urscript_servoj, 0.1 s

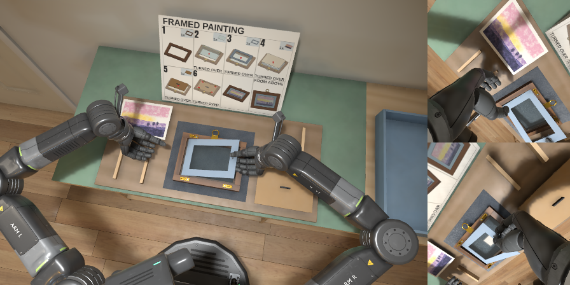R joints 109 47 -94 108 -76 68 -35, 492 -76 84, 1 87 -50, 13 -50 -86, 0, tips 15 41 124, 22 52 125, 4 50 124, -13 49 120, -27 50 109. L joints 115 55 -94 107 110 -83 142, 475 168 106, 0 -79 -61, 0 -61 79, 56, tips 15 -11 124, 21 -82 125, 4 -82 126, -13 -82 121, -27 -84 109. Torso joints 178. Base. Camera 199 -82 1012, 33 8 -94, 18 -98 -2
servoj([1.8967, 0.8162, -1.6323, 1.8800, -1.3290, 1.1919, -0.6137]) # right
rq_move(255) # right
set_thumb([0.015, 0.041, 0.124]) # right
set_index([0.022, 0.052, 0.125]) # right
set_middle([0.004, 0.050, 0.124]) # right
set_ring([-0.013, 0.049, 0.120]) # right
set_little([-0.027, 0.050, 0.109]) # right
servoj([2.0003, 0.9634, -1.6455, 1.8621, 1.9135, -1.4518, 2.4744]) # left
rq_move(107) # left
set_thumb([0.015, -0.011, 0.124]) # left
set_index([0.021, -0.082, 0.125]) # left
set_middle([0.004, -0.082, 0.126]) # left
set_ring([-0.013, -0.082, 0.121]) # left
set_little([-0.027, -0.084, 0.109]) # left
set_torso([0.178])
set_base([0.000, 0.000, 0.0000])

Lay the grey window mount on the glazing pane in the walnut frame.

servoj([1.8927, 0.8299, -1.6404, 1.9158, -1.3716, 1.1668, -0.5938]) # right
set_thumb([0.015, 0.068, 0.110]) # right
set_index([0.019, 0.034, 0.115]) # right
set_middle([0.004, 0.045, 0.121]) # right
set_ring([-0.012, 0.045, 0.119]) # right
set_thumb([0.015, -0.012, 0.124]) # left
set_middle([0.004, -0.082, 0.125]) # left
set_ring([-0.013, -0.083, 0.121]) # left
